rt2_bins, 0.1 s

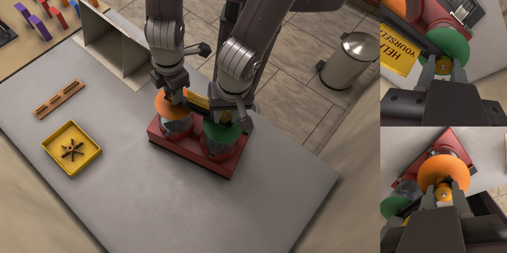R 404 -153 1079, -1 1 -100, -65 -76 0, 30. L 431 -5 1079, -1 0 -100, -32 95 0, 30. Base. Camera 756 -5 1667, -42 -12 -90, -27 96 0

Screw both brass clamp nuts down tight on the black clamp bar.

0 128 128 128 128 128 117 197 128 128 128 128 128 116 197 128 128 128
